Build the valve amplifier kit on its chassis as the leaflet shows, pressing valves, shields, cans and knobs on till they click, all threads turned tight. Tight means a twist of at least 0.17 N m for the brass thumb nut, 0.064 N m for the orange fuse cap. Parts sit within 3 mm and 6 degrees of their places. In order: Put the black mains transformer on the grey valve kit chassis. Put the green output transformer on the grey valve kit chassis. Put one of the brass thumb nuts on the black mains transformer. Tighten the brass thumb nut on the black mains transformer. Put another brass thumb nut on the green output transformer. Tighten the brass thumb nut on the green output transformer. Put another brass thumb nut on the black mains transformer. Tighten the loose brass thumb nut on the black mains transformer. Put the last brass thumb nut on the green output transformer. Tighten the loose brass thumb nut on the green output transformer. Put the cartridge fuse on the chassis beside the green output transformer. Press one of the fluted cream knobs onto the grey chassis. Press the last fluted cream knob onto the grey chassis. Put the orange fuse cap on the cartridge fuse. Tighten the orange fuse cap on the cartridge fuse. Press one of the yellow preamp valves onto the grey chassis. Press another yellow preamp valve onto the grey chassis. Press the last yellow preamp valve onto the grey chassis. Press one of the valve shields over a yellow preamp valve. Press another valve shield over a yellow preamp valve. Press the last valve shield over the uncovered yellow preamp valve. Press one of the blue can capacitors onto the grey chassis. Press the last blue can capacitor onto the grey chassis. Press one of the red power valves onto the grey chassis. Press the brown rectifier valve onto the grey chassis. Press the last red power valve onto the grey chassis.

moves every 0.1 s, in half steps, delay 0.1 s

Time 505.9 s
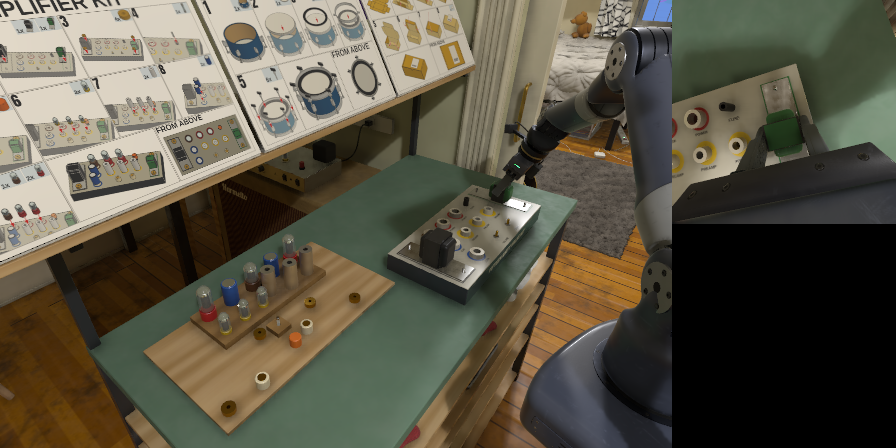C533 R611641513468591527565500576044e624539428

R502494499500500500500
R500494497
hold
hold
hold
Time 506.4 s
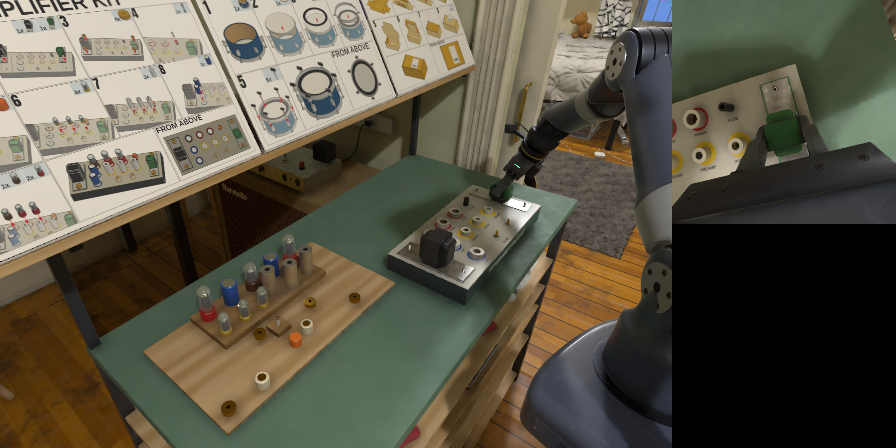C533 R611641513468591528565500576044e624539428

hold
R500496497500500500512
R500498497
hold
hold
R500500497
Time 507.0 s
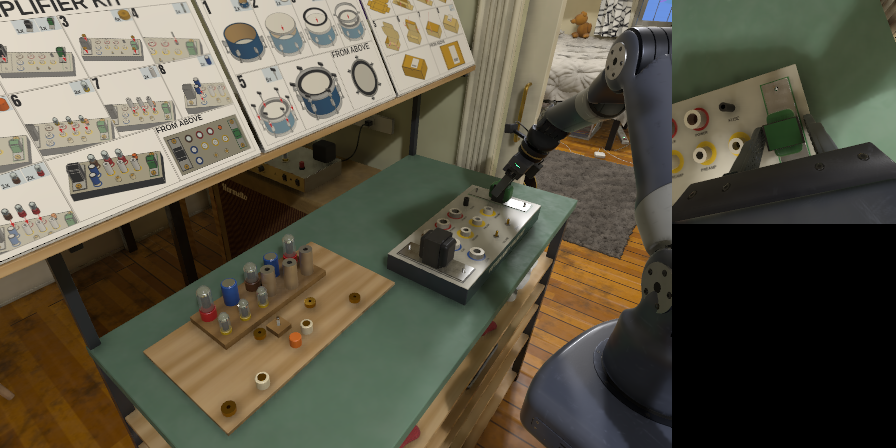C533 R611641513468591528565500576056e624539427

R502492496
R503482495
R505464493500498500500
R507448489
R499428480499490498500
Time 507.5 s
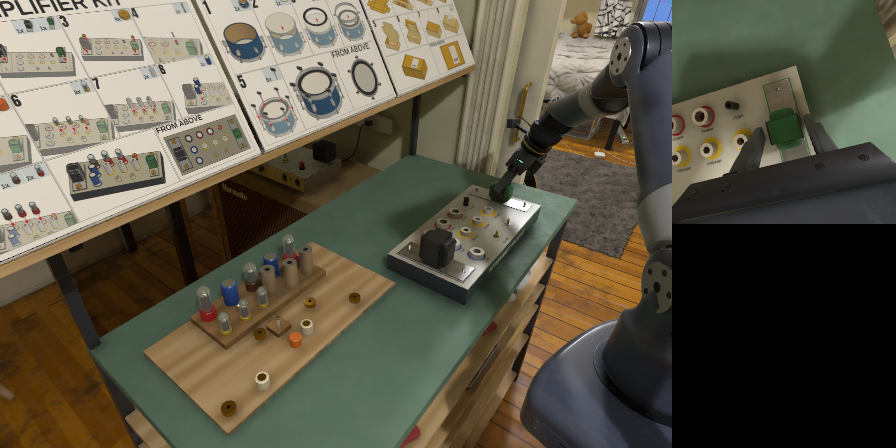C533 R612636512468591527564500577056e624537426

R486408467499476498500
R460410455497454497500
R431428443496434495500
R407460432496418493500
R392486426498406491500
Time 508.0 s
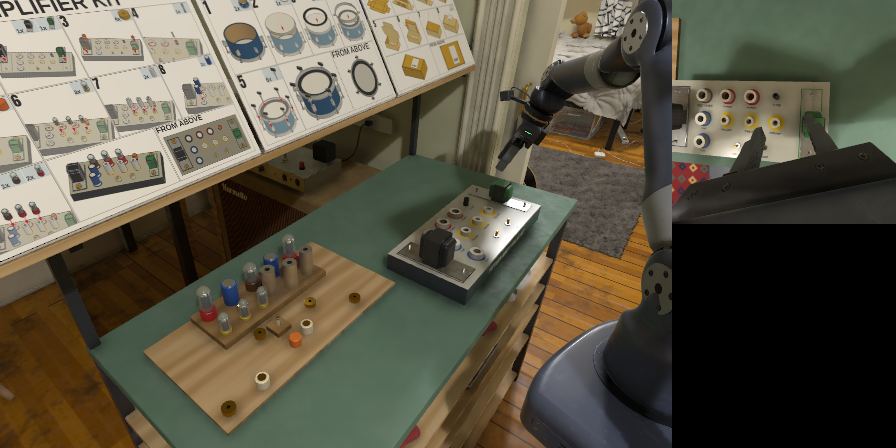C533 R602615501463592512530500595056e621527417

R386508426499400493500
R387522430501400492500
R391530432502404493500
R393534431502404493500
R397538432505406493500
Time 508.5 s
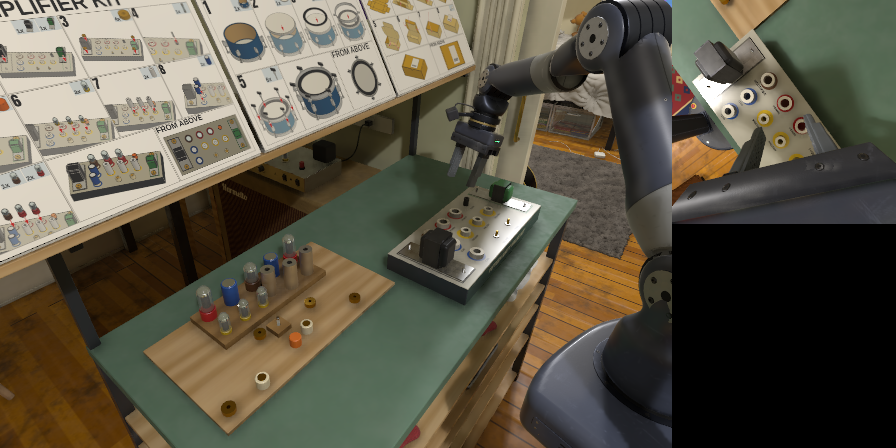C533 R569621481477595481436500577056e601529417

R399538435506408495500
R400540433507406496500
R402538433509408498500
R402538433508408501500
R404536434510406502500
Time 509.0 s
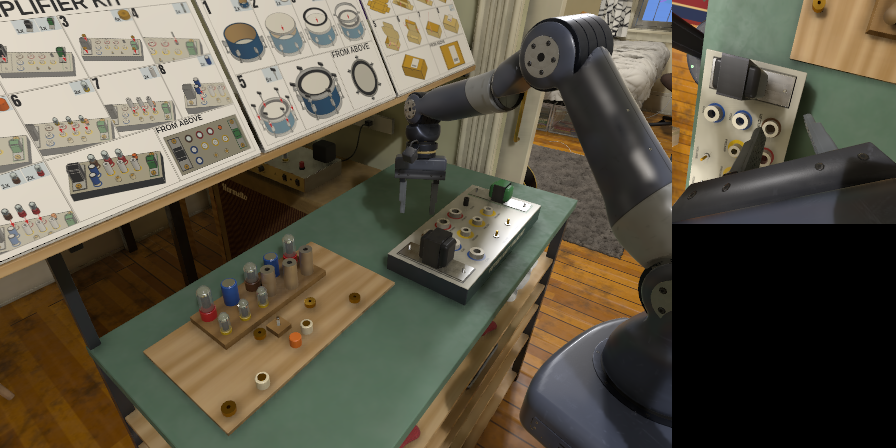C533 R541632463500598479400500500056e580534413

R403536430511406504500
R404536429509406505500
R403536427508404506500
R401534429506404508500
R402532426506406510500
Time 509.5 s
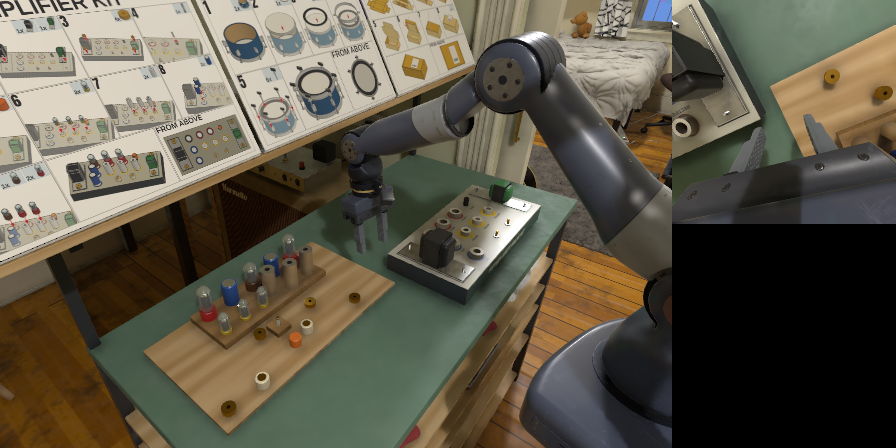C533 R517641446510599491431501428056e565537404

R403532422503406513500
R406530422502406512500
R410528424500410513500
R422524432499424511500
R445516450498444507500
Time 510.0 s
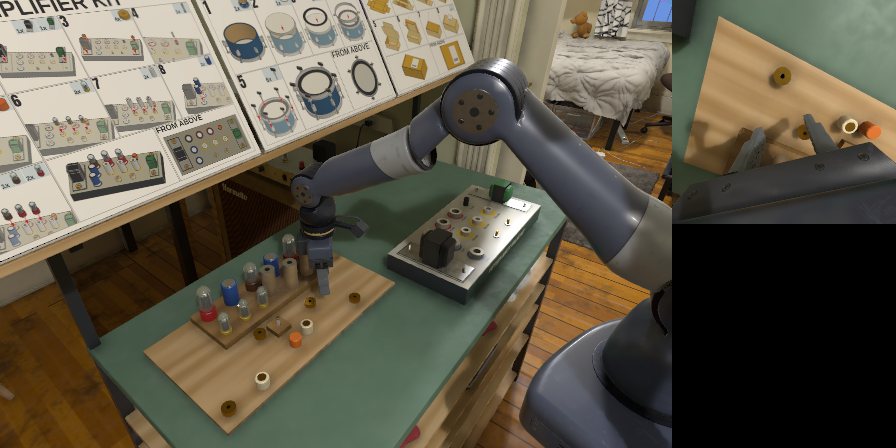C533 R488651424502600500517500401056e549544390

R468508472498466504500
R490502488500486503500
R500498497500498503500
R503496500
hold
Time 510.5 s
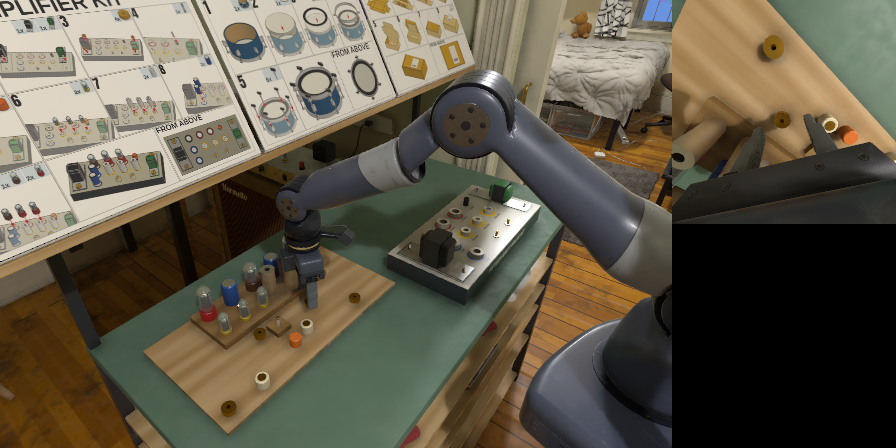C533 R484652420500600500532500405056e547546389

hold
R503498500
R507498502
hold
hold
hold
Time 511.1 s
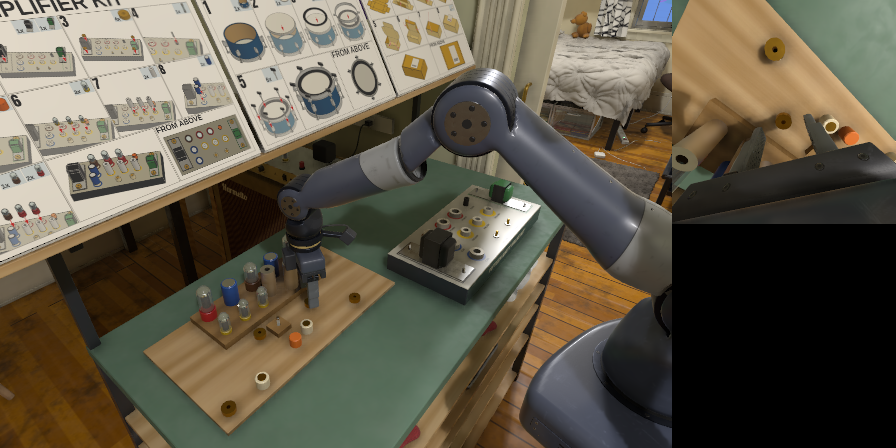C533 R485652420500600500532500405056e547546389

R503508500500500500481
R504518502
R504526502
R503526500
R503516500
hold
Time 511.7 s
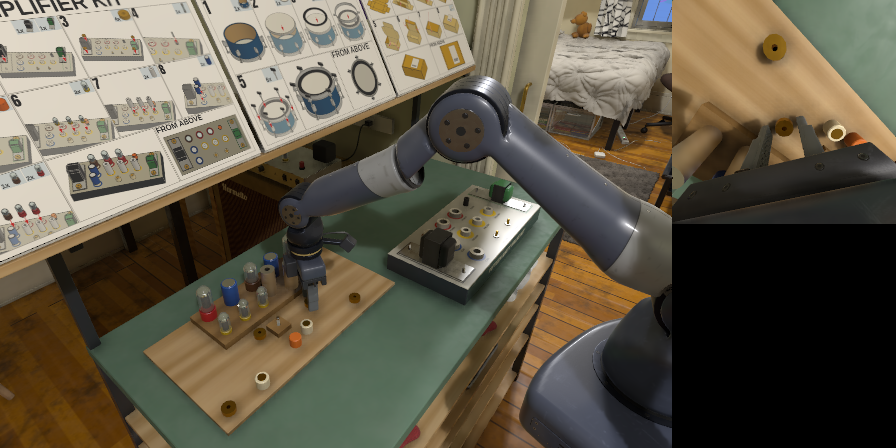C533 R485658421500600500532500405037e546549390

hold
R502498499
hold
hold
R503498500500500500475
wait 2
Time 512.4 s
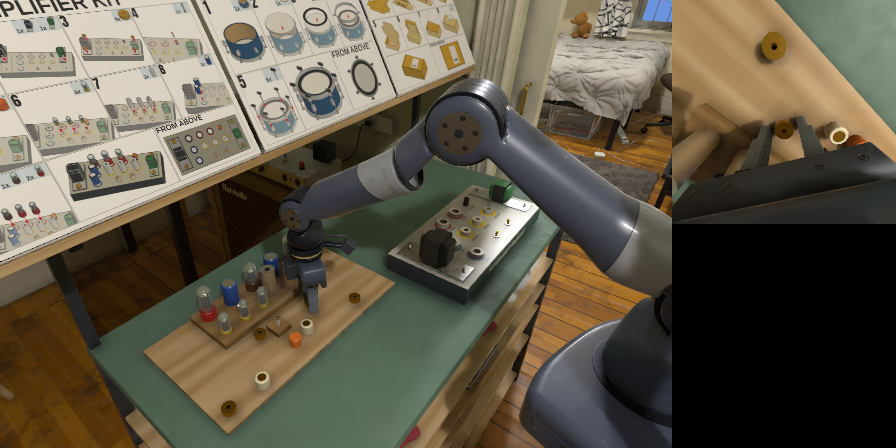C533 R485658421500600500532500405031e546549390

hold
hold
hold
R502492499
R502484499
R502476499
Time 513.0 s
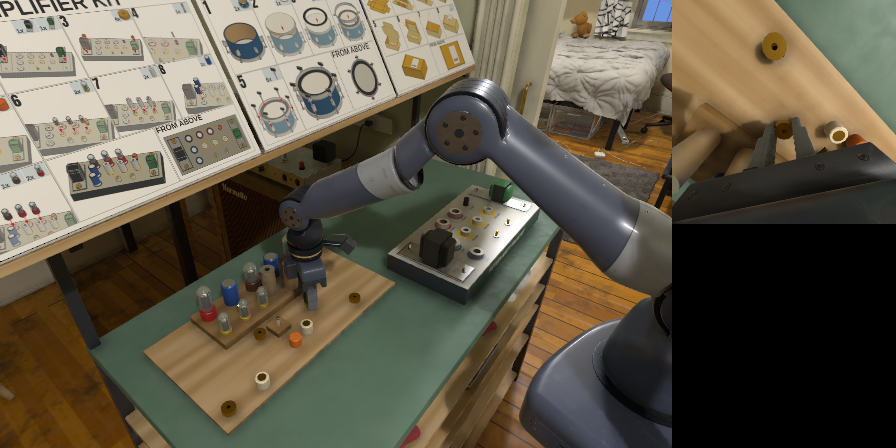C533 R485657421500600500531500405024e546549390

R503472500
R503476500
R503486500
hold
hold
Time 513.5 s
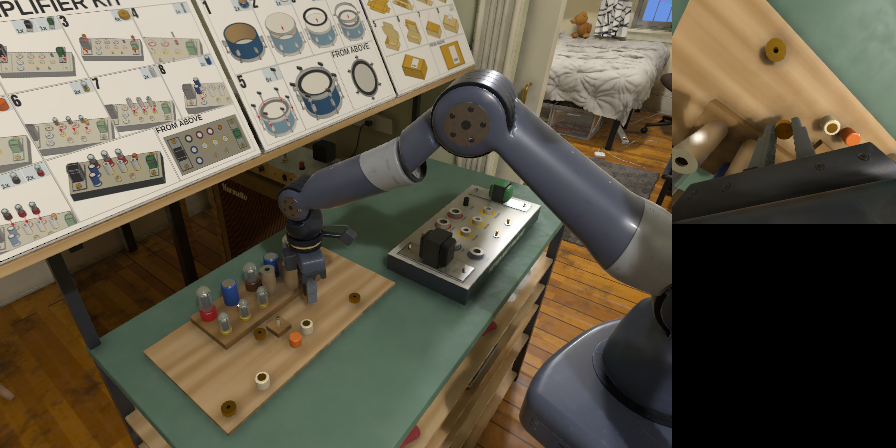C533 R485652421500600500532500405024e547546389

hold
R525490492500488500500
R551482486500474500500
R583472481500458503500
R607466478498444501500
R621462477498434501500
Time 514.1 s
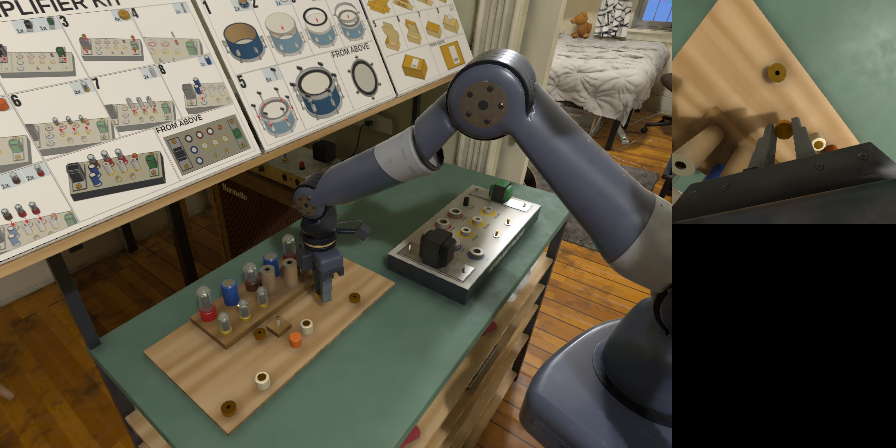C533 R494649418500600500548500412024e553537388

R627464480497430500500
R632464486499428498500
R634462495500428500500
R630464509500428500500
R629466523499428498500
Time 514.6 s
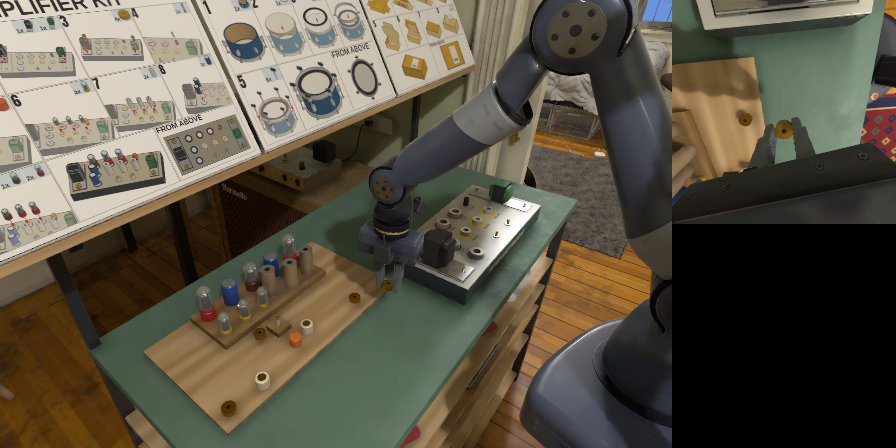C533 R528640414499600499591501459024e574517383

R625470541499432498500
R619476555502436499500
R605492566502444499500
R585508567502454499500
R556528552502470499500
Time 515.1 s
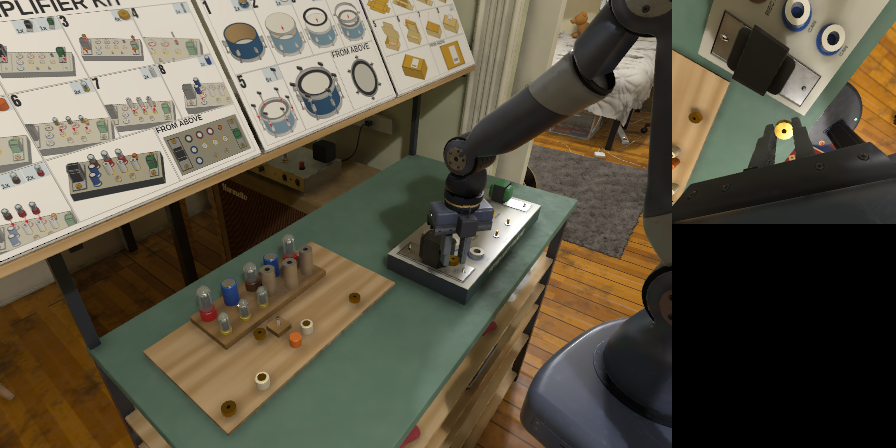C533 R560634425499600500598501519024e594510384

R531538531502484499500
R512528514
R502512506500498500500
hold
hold
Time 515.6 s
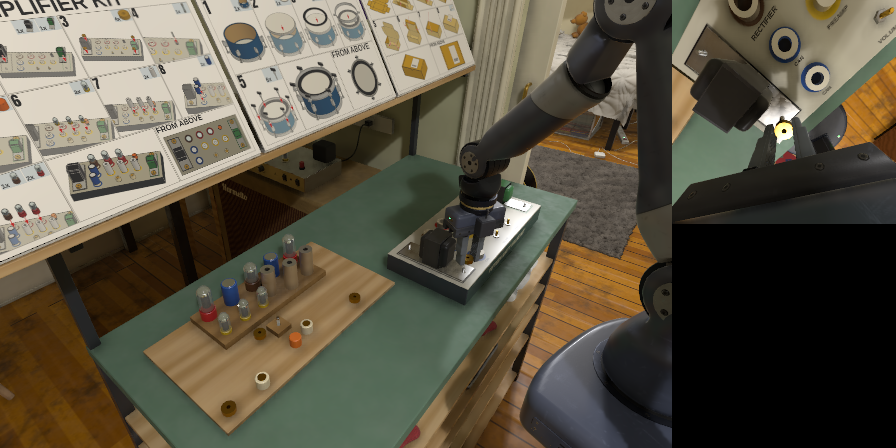C533 R568640433500600500594500533024e594513391

hold
hold
hold
R499500498
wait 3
R500500500
R497502500
R497504500
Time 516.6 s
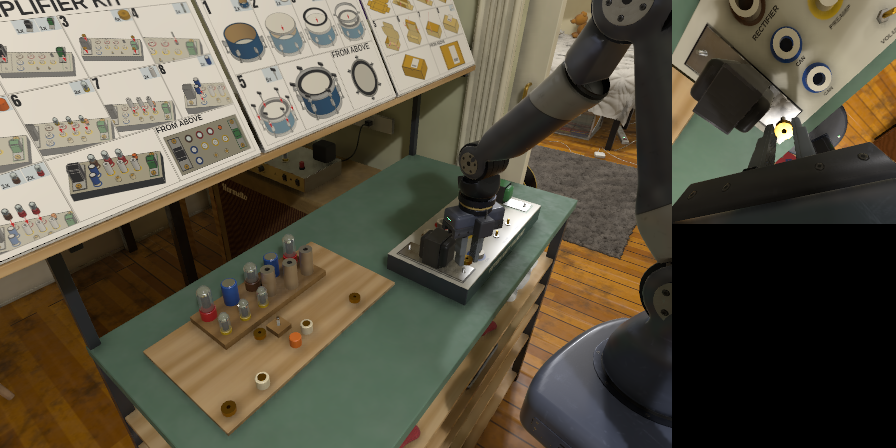C533 R568641433500600500594500533024e593513392

R499508498
R502510499
R502510499
R502510499
R502510499
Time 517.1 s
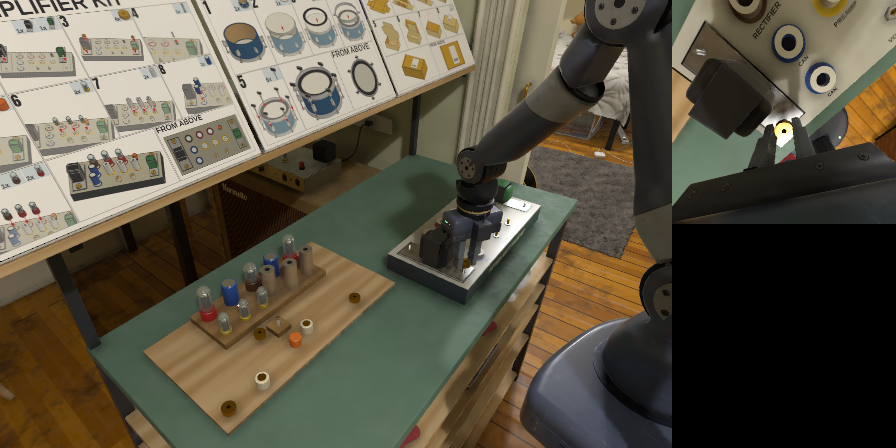C533 R567643433500600500594500533024e592514394

R503510500
R503512500
R500512500
R502510499
R502498499
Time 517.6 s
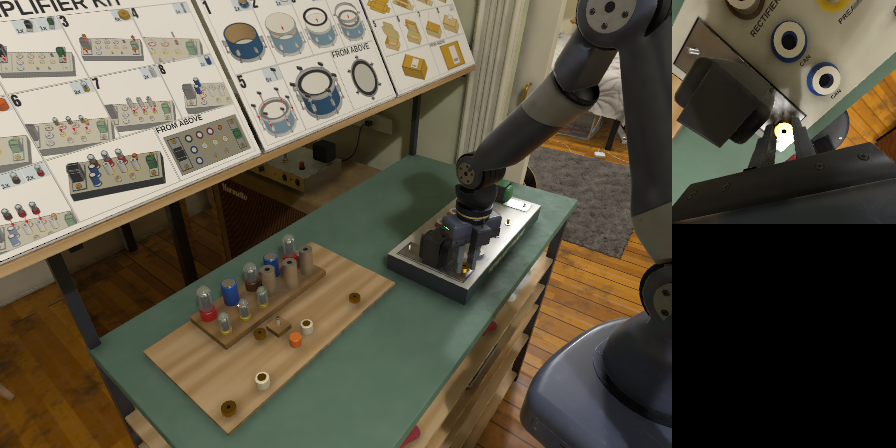C533 R567645433500600500594500533024e591515395

hold
hold
hold
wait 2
R502500499500546500500
R502500499502592499500
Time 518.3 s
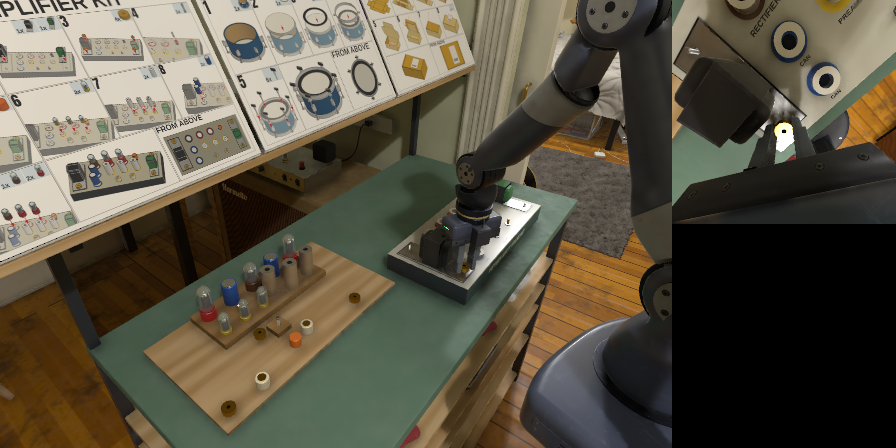C533 R567645433500600500598500521024e591515395

R502500499502612499500
R502500499502612499500
R502500499499612498500
R500500500499612498500
R500500500500612500500
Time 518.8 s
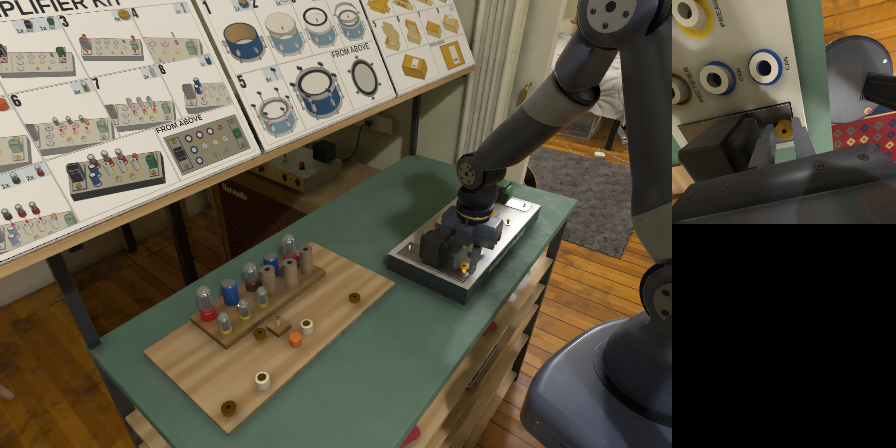C533 R567645433500600500575500434024e591515395

R500500500502612499500
R500500500500612497500
R500500500500612500500
R500500500500614500500
R500500500500614500500
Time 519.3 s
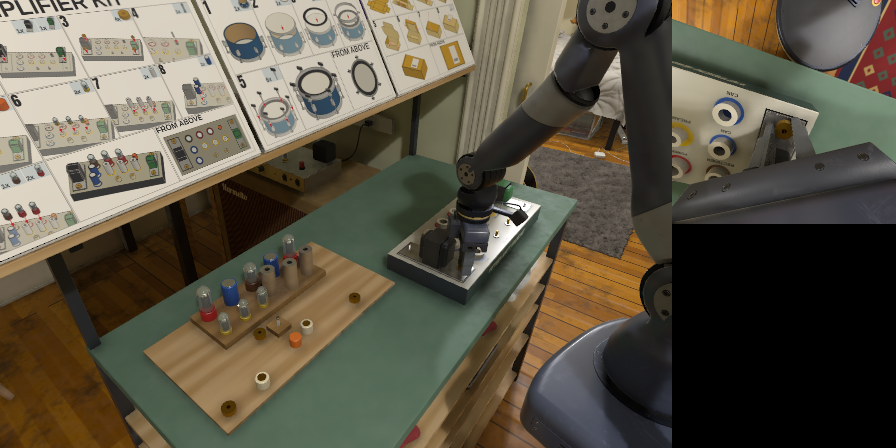C533 R567645433500600500480500402024e591515395

R500500500502614499500
R500500503502612499500
R500500503502612499500
R500500503502614499500
R501500502502612499500
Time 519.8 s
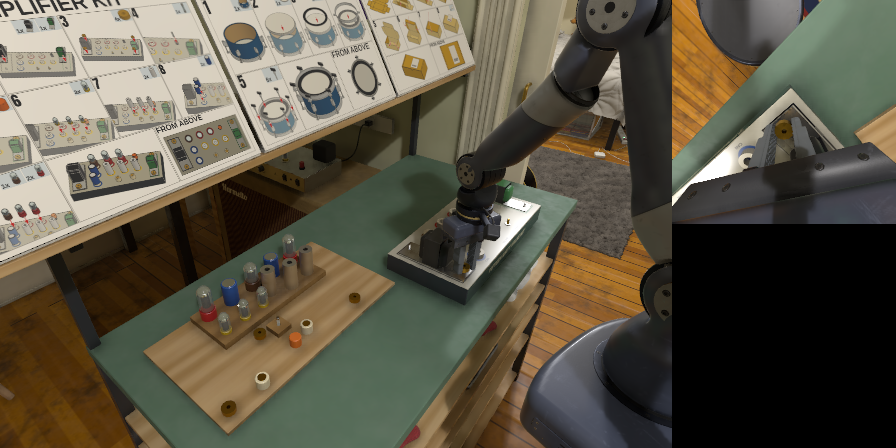C533 R567646433500600499402500479024e591515395

R501500502502612499500
R501500502502612499500
R501500502502612499500
R501500502500614497500
R501500502500612497500
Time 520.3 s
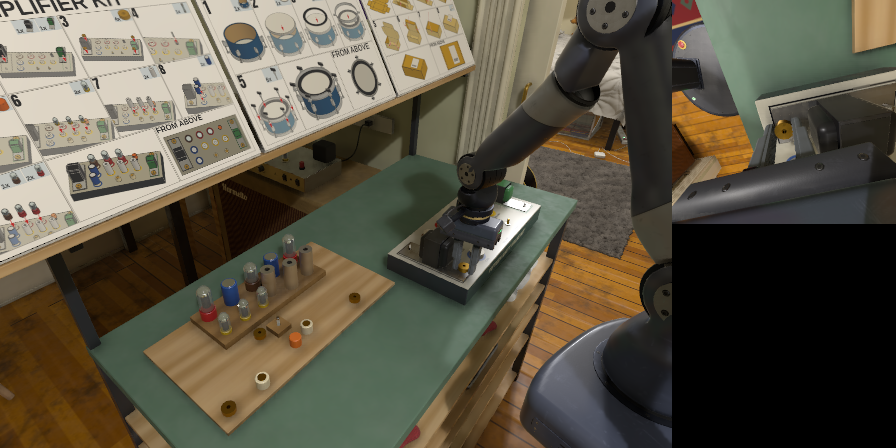C533 R567646433499600500426500567024e591515395

R501500502500612497500
R501500502502612499500
R503500500502612499500
R503500500502612499500
R503502500500614497500
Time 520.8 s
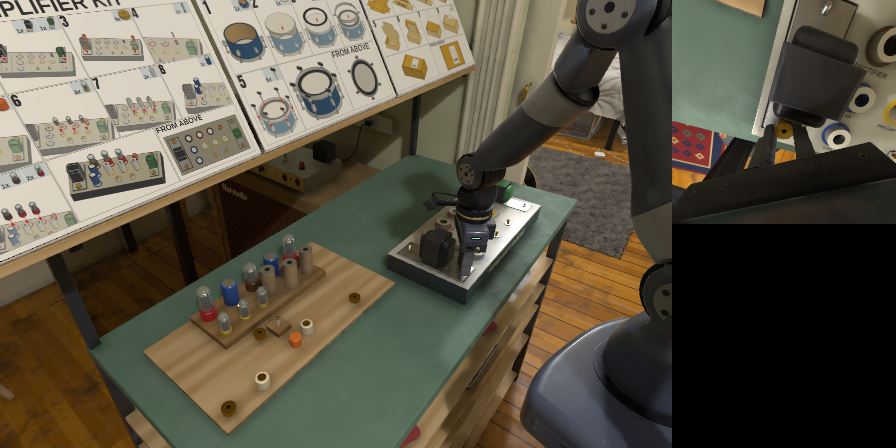C533 R567646433499600500521500598024e591515395

R503502500500606497500
R503500500502566499500
hold
R503500500502504499500
hold
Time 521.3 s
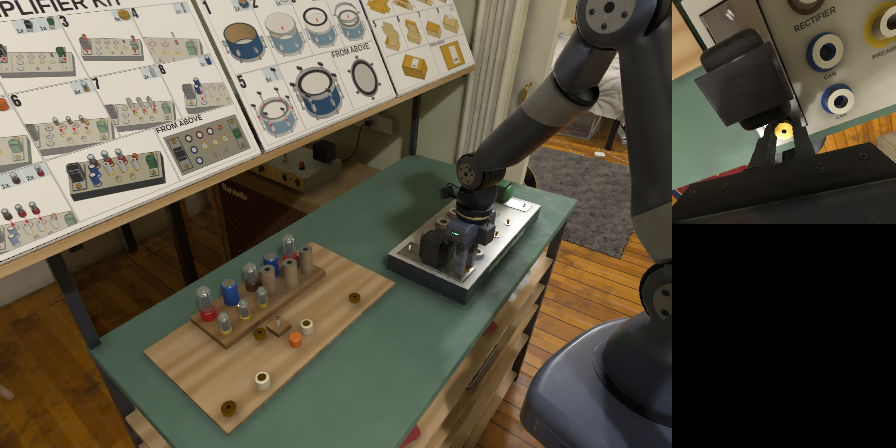C533 R567646433500600500573500568024e591515395

hold
R503500500500452500510
R503500500500406500506
R502500499500388500500
R500500500500388500500
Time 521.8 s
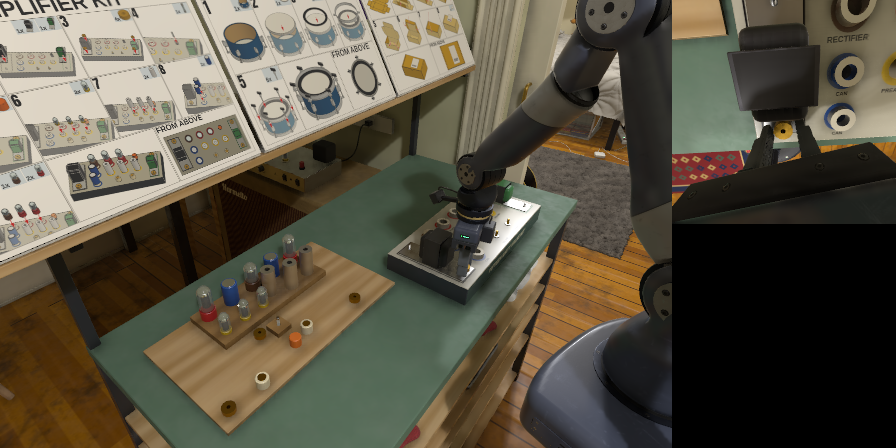C533 R567646433500600500537500593030e591515395

R500500500500386500500
R502500499498388501500
R502498499498388501500
R503498500500388503500
R500498500500388503500
